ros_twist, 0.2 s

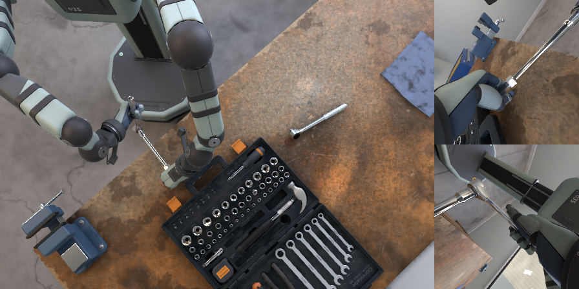R 388 174 97, -25 85 -46, -86 -41 -31, 0, tips 54 81 66, 19 36 49, 4 36 43, -10 35 39. L 562 242 18, 2 0 -100, -63 77 -1, 0, tips 10 -41 99, 16 -43 103, 4 -45 104, -11 -43 102. Camera 568 378 984, -11 -1 -99, -6 100 0

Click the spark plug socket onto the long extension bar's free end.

right_twist: {linear: {x: 0.005, y: 0.005, z: 0.005}, angular: {x: 0.04, y: -0.05, z: 0.04}}
right_gripper: {position: 0.000}
right_thumb: {thumb_x: 0.000, thumb_y: 0.000, thumb_z: 0.000}
right_index: {index_x: 0.000, index_y: 0.000, index_z: 0.000}
right_middle: {middle_x: 0.000, middle_y: 0.000, middle_z: 0.000}
right_ring: {ring_x: 0.000, ring_y: 0.000, ring_z: 0.000}
left_twist: {linear: {x: 0.000, y: 0.000, z: 0.000}, angular: {x: 0.00, y: 0.00, z: 0.00}}
left_gripper: {position: 0.000}
left_thumb: {thumb_x: 0.001, thumb_y: -0.006, thumb_z: -0.008}
left_index: {index_x: 0.000, index_y: 0.000, index_z: 0.000}
left_middle: {middle_x: 0.000, middle_y: 0.000, middle_z: 0.000}
left_ring: {ring_x: 0.000, ring_y: 0.007, ring_z: 0.001}
